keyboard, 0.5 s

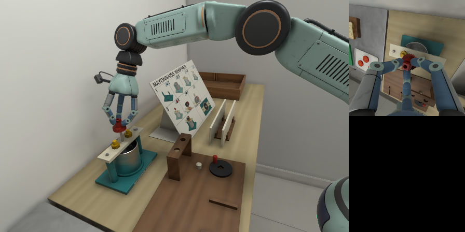R -197 293 528, -27 93 -26, 63 37 68, 18, tips 0 -17 146, 15 9 146, -15 9 146. Base. Camera 498, -3 48 88, 100 6 0

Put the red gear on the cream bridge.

> f22 x15 middle 0 1 1
